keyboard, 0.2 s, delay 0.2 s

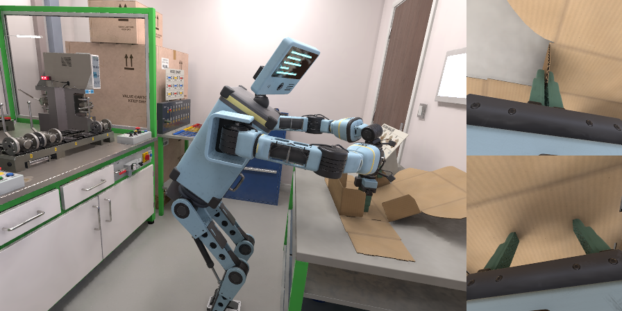R 575 470 1069, 0 100 0, -19 0 -98, 90. L 715 390 1234, 32 95 -7, -18 -1 -98, 3. Base. Camera 485, 2 26 96, 100 -6 0

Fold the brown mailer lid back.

L> a19 w4 l1
